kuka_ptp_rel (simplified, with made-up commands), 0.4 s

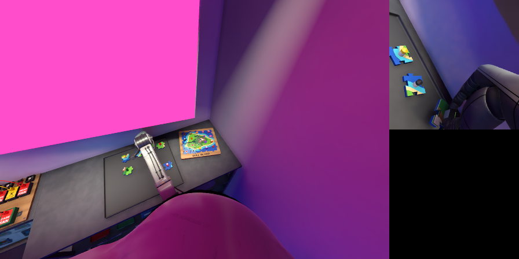R joints -41 18 92 -5 -68 -17, 567 408 94, 25 -12 -96, 60 80 5, 4, tips 20 39 148, 22 70 150, 8 54 76, -14 52 68. Torso joints 712. Base. Head 9 50. Camera 107 12 868, 64 10 -76, 15 -99 0

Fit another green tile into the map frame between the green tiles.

PTP_REL {A1 13.12, A2 -5.70, A3 8.01, A4 17.58, A5 -3.97, A6 -24.45}
GRIP(0.0)
